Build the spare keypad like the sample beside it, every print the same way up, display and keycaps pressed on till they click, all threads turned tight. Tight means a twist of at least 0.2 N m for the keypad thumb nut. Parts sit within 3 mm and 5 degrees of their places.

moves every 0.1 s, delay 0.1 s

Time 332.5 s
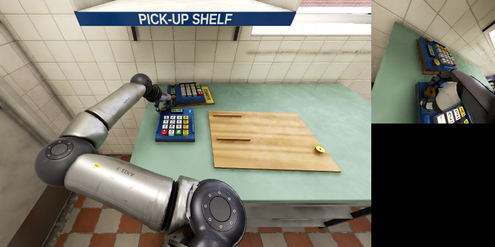C545 R472604379491599505562502578033t513517605i520562605m505562605r491534554e443558285 E433545

R502499499503442502500
R501499500502441501500e536456529
R500499500502440501500
R500498501502440500500
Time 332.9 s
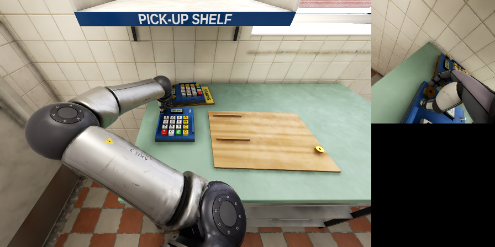C545 R472604379486599499506501600032t513517605i520562605m505562605r491534555e452540290 E433545

R499498500502440500500e537484540
R499498500502440499500
R500499499502440498500
R500499499503441498500e532503537
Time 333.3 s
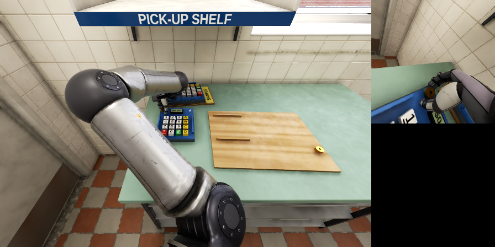C545 R472604379489599492445500584032t513517605i520562605m505562605r491534555e463534301 E433545

R500499499504441498500
R500499499505442498500
R500499499506443499500e522513529
R500499498506447499500
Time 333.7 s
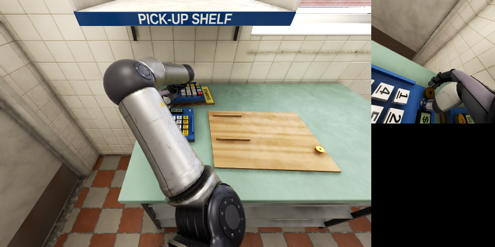C545 R472604379498600492404500528032t513517605i520562605m505562605r491534555e475535314 E433545

R500499498505451500500
R500499498505457500500
R501499499504463501500
R501499499503471501500e507513512
